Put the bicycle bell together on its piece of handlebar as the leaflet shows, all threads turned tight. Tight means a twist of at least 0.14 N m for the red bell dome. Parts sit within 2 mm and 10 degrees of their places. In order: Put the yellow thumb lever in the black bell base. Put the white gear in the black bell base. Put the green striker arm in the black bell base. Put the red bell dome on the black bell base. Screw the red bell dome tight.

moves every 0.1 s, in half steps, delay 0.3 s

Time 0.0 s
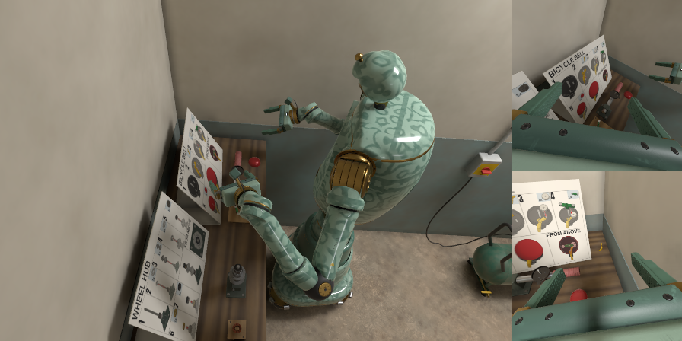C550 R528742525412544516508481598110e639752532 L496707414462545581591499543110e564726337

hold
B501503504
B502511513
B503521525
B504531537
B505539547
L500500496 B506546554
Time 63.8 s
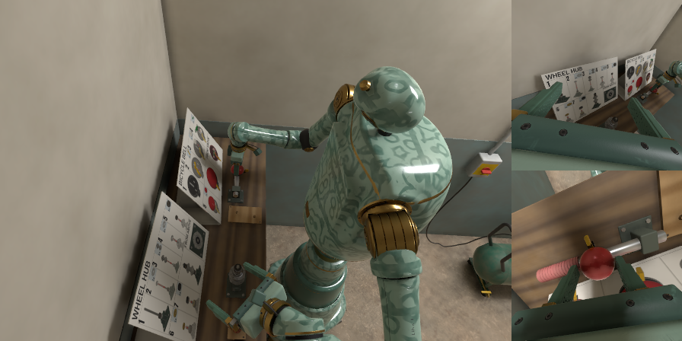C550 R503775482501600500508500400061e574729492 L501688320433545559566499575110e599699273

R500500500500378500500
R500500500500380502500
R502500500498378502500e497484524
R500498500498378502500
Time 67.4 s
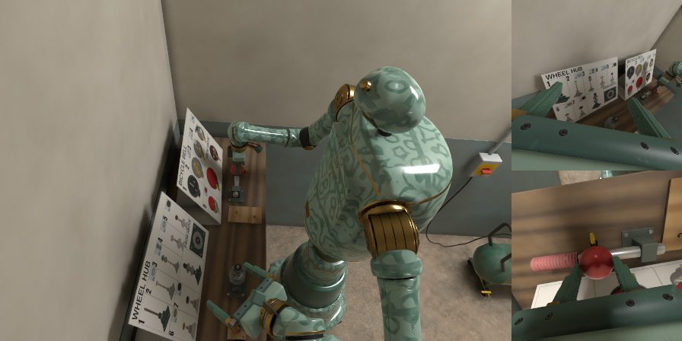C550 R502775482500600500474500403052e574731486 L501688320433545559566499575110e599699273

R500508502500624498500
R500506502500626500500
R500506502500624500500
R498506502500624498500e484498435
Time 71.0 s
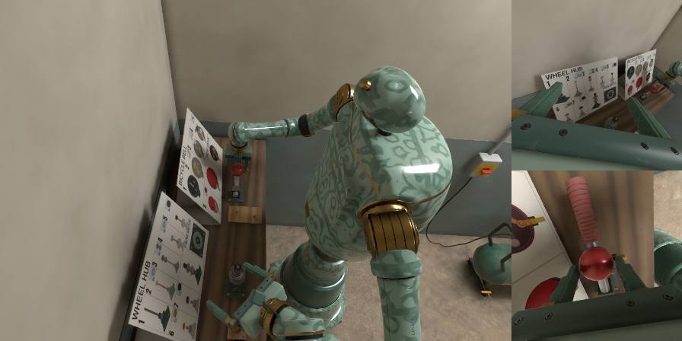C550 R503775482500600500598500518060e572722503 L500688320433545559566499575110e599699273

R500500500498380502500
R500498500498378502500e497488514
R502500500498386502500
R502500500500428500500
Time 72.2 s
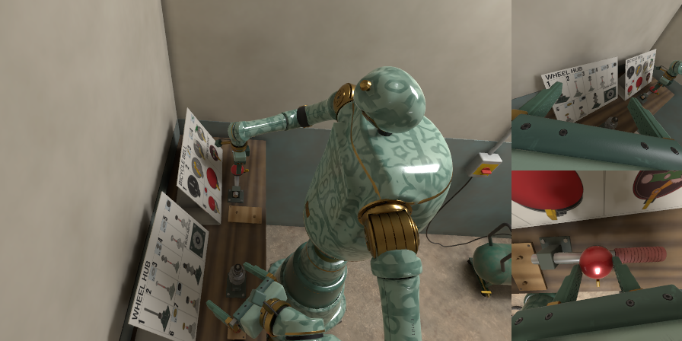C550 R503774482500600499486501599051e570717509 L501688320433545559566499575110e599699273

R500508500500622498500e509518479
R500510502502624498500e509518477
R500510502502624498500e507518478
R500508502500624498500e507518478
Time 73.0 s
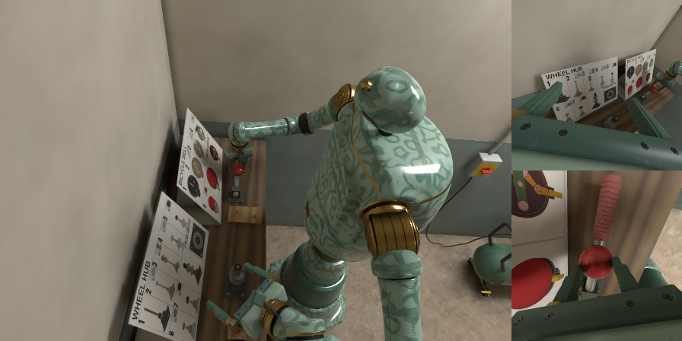C550 R502774482499600499599501517051e573723502 L501688320433545559566499575110e599699273

R502508502500624496500e506520466
R502508502500624496500e504520464
R502508502500624498500e504520460
R502508502500624498500e505520454
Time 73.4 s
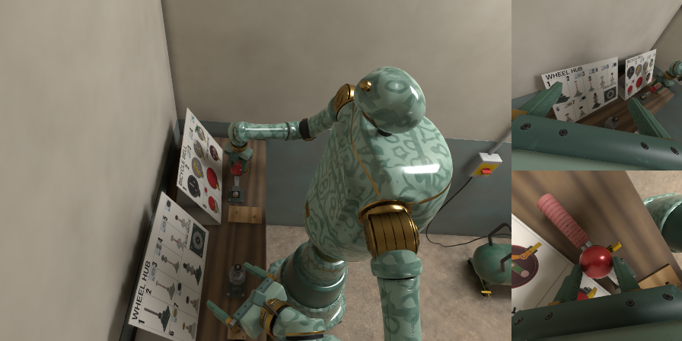C550 R502774482499600499575500434051e573727496 L501688320433545559566499575110e599699273

R502508502500624498500e503520450
R502508502498624498500e501518446
R502508502498624498500
R500508502500624498500
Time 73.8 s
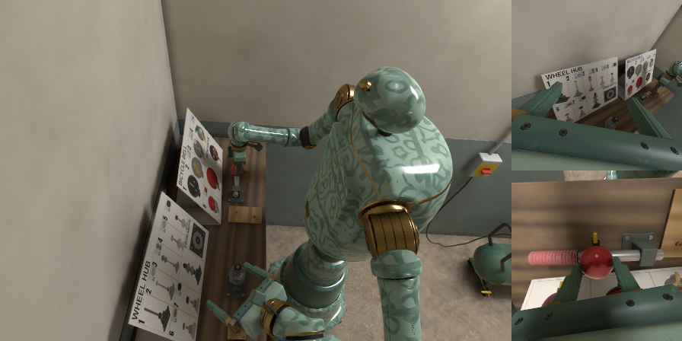C550 R502774482500600500496500400051e574731486 L501688320433545559566499575110e599699273

R500508502500624498500
R500508502500626498500
R500508502500626498500
R500508502500624500500e486500435
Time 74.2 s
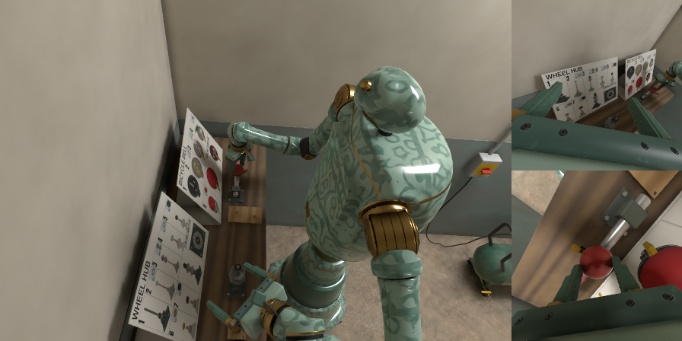C550 R503774482500600500414500449051e573734473 L501688320433545559566499575110e599699273

R498506502500624500500e485496439
R498504502498624500500
R498502502498618500500e486492457
R498500502500576500500
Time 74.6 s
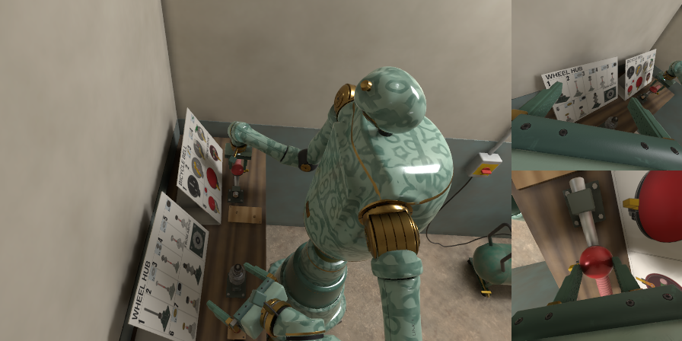C550 R503775482500600500406500535051e569734459 L501688320433545559566499575110e599699273

Re500500500
R496502502500508500500
hold
hold
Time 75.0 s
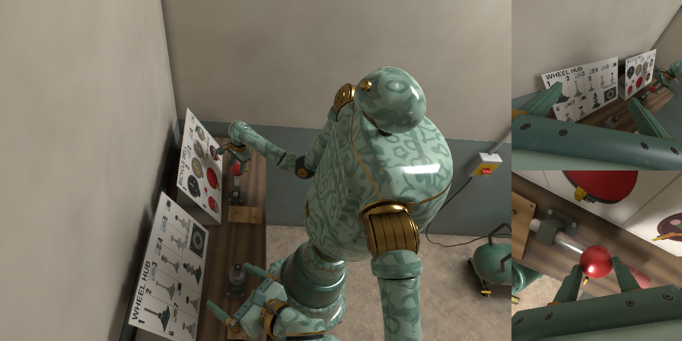C550 R503774482501600499438501578051e567733452 L501688320433545559566499575110e599699273

R498504502502502502513
hold
hold
hold
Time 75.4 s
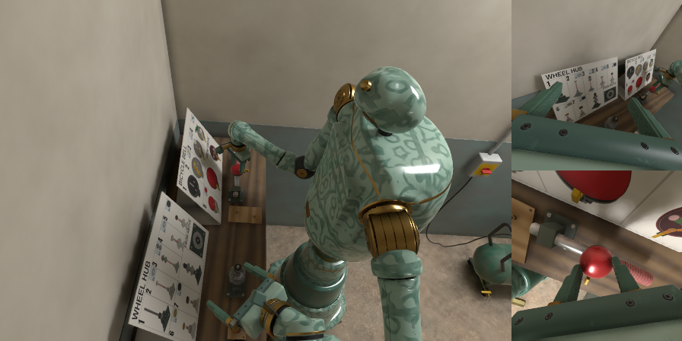C550 R503774482501600499439502579052e567733453 L501688320433545559566499575110e599699273

R500498500500494500500
R500500500500456500500e502502506
R500500500500414502500
R500500500500394502500
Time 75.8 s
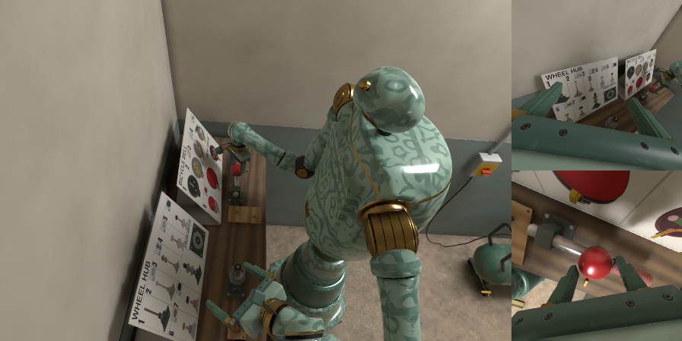C550 R503775482500600500438501578063e567733453 L501688320433545559566499575110e599699273

R502500500500392500500e519508559
R502500500500390500500
R502500500500390500500e518500575
R500500500498392500500
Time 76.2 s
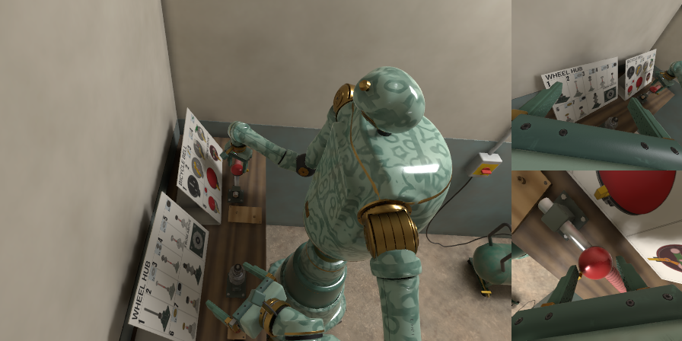C550 R502775482500600500402500520063e570734461 L501688320433545559566499575110e599699273

R502500500498390500500
R502500500498390500500
R502500500498392502500
R500502500498392502500
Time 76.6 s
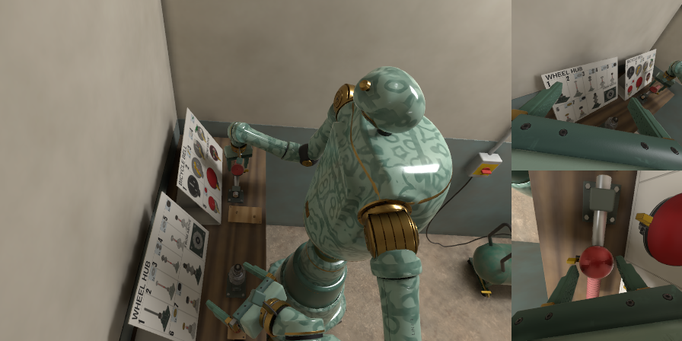C550 R502775482500600500412500452063e573734475 L501688320433545559566499575110e599699273

R500504500500392500500
R500504500500390500500
R502506500498390500500
R502506500498392502500
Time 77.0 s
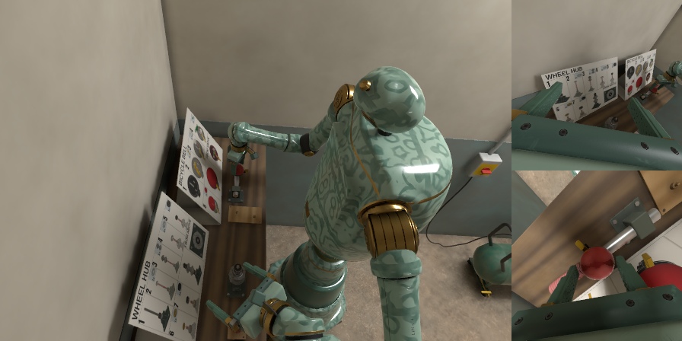C550 R503775482500600500473500404063e574731487 L501688320433545559566499575110e599699273

R500504500500398502500
R500502500500434502500
R500500500500476500487
hold
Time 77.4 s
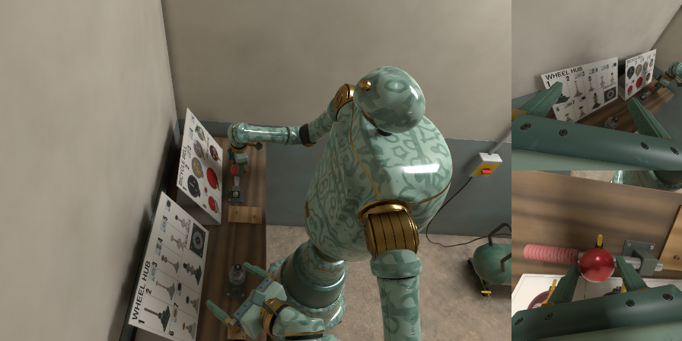C550 R503776482500600500550500413063e574727496 L500688320433545559566499575110e599699273

hold
hold
R500498500498508500500
R500498500500550500500
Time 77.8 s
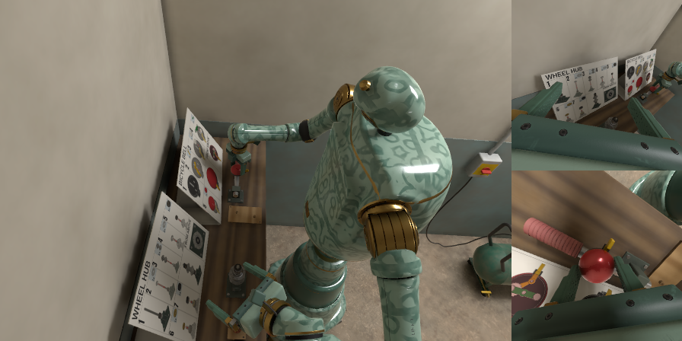C550 R503777482500600500566500425057e573726497 L500688321433545559566499575110e599699273

R500498500500596500490e504518468
R500498500500618500500
R500502500498624498500
R500504502498624496500e499520448
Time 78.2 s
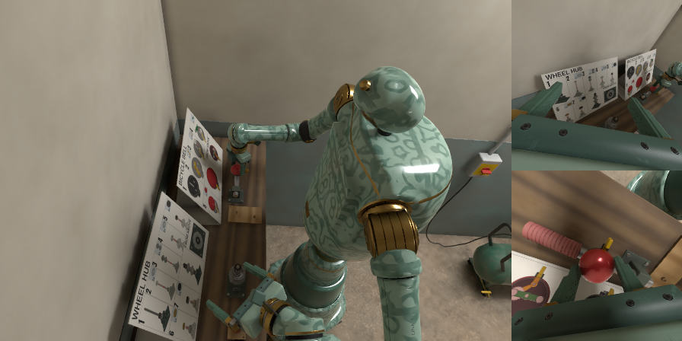C550 R503776482500600500547500412058e574728494 L501688320433545559566499575110e599699273

R500504502500626496500
R500504502500626498500
R500504502498618500490
R502504500498576500500
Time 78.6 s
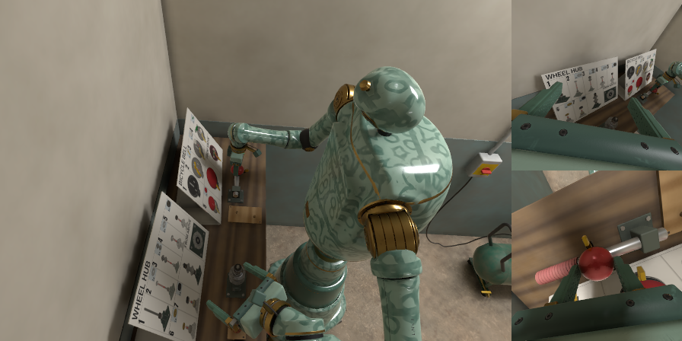C550 R502776482500600500453500412057e574732483 L501688320433545559566499575110e599699273

R502504498498532500490
R502504498500508500490
hold
hold
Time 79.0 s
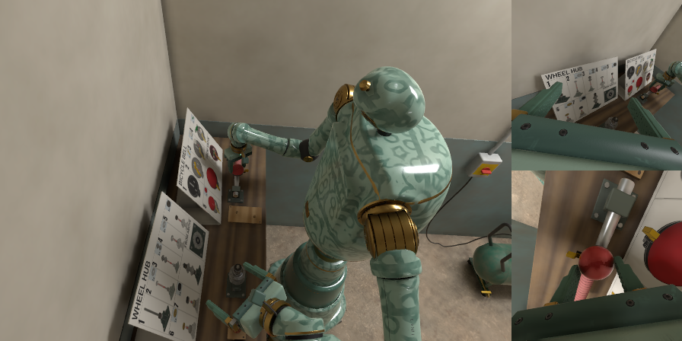C550 R503776482500600500413500450056e573734475 L500688320433545559566499575110e598699273

hold
hold
R502504500500498498510
hold
hold
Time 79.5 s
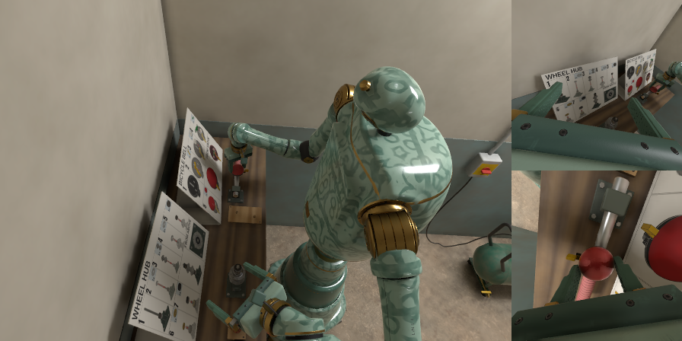C550 R503776482500600500412500452056e574734475 L501688320433545559566499575110e599699273

hold
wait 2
R500500500500500500497
hold
R500500500500492500500
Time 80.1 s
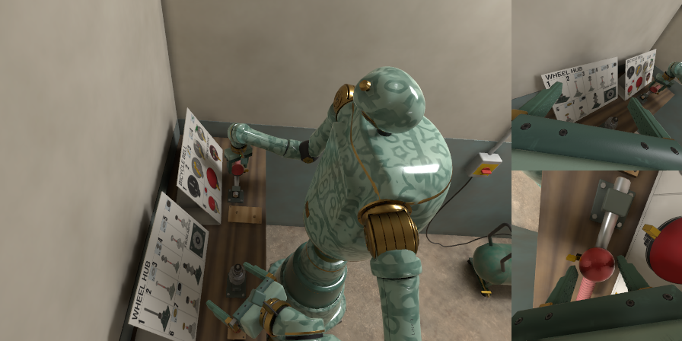C550 R503777482501600500413500451066e573734475 L501688320433545559566499575110e599699273

R500500500500452502500
R500498500500408502500
R502500500500384500500
R502500502498388500500
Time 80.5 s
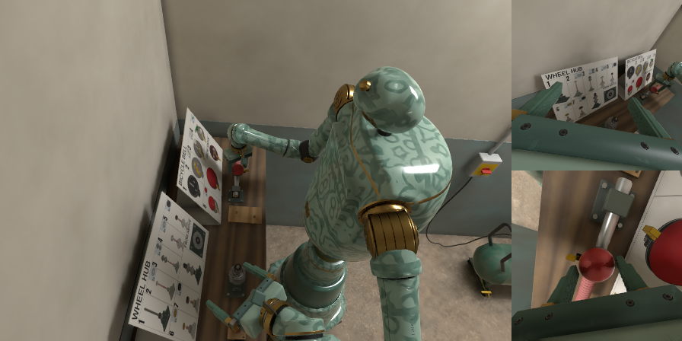C550 R503777482500600500420500439063e574734477 L500688320433545559566499575110e599699273

R500500500498430500500
R500498500498472500487
R500498500500496500500
hold
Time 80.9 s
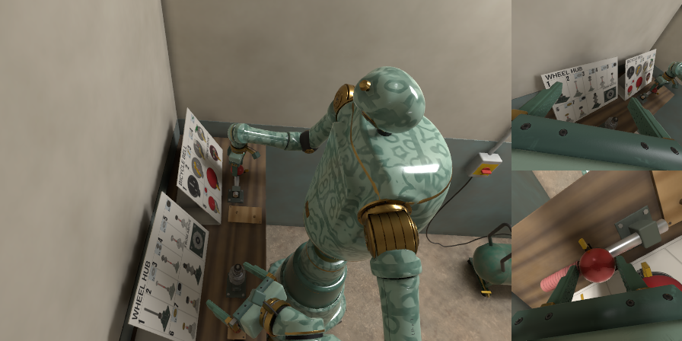C550 R503777482500600500480500402063e574731488 L500688321433545559566499575110e599699273

hold
R500500502500508500491
R500500502500548500500
R500500502500594500500
